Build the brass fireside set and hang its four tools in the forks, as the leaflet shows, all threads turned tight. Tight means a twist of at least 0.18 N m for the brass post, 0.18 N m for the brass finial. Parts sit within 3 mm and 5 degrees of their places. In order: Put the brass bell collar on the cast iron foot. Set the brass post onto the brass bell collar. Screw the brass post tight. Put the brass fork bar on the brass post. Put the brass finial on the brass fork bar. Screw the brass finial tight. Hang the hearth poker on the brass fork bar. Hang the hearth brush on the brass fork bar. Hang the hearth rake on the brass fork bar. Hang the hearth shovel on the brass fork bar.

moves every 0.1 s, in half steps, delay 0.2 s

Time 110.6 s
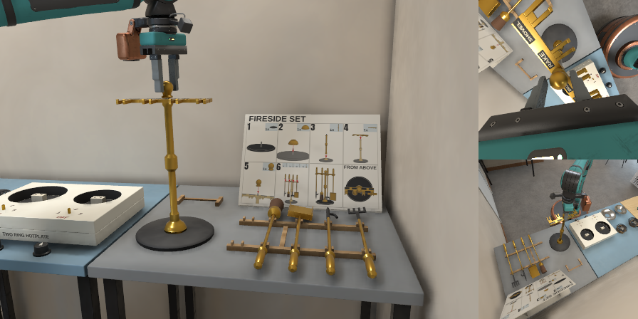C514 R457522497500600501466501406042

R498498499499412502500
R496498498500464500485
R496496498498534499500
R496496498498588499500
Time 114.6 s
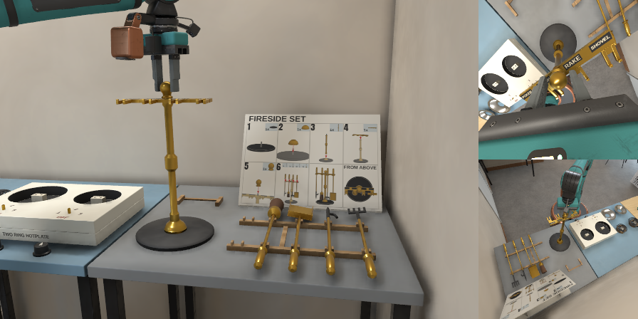C514 R457522497499600500591501459042

R496496498501366498500
R498498499500366500500
R498498499500364500500
R498498499500364500500
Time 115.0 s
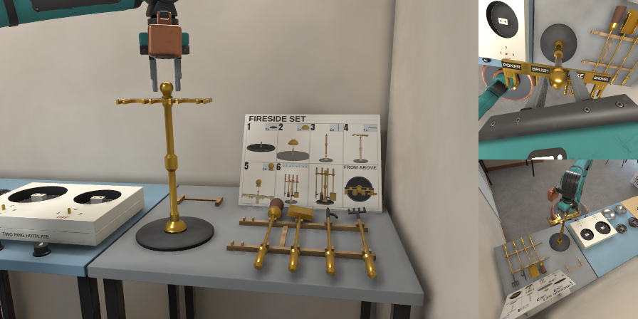C514 R457522497500600499592501540042

R496496498501364498500
R496496498501364498500
R496496498501364498500
R498498499500366500500
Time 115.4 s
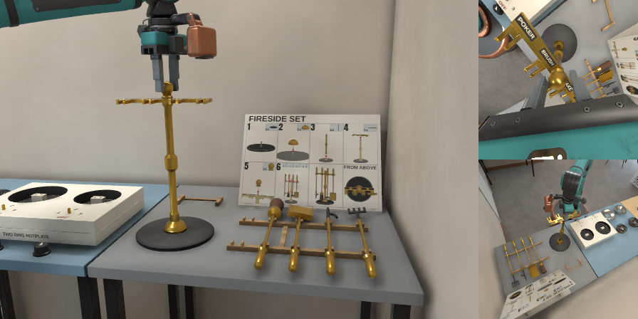C514 R458522497500600499532501595042

R499498497500366500500
R496498498502364501500
R496496498502364501500
R496496498502364501500
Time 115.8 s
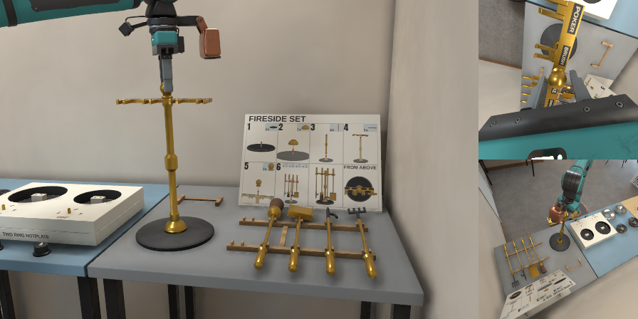C514 R458522497501600499452501588042

R498496499500366500500
R498498499500366500500
R496498498500364500500
R496498498502364501500
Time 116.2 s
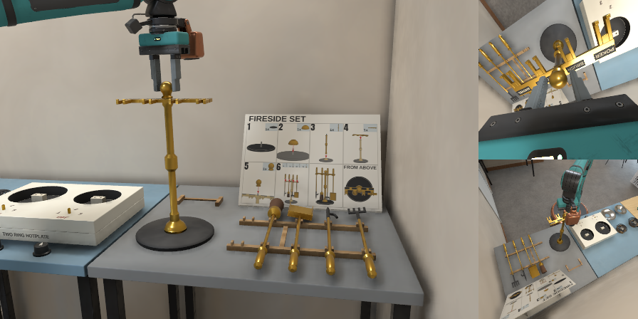C514 R458522497501600500403501523042

R496496498502364501500
R498496499500364500500
R498496499500364500500
R496498498500366500500
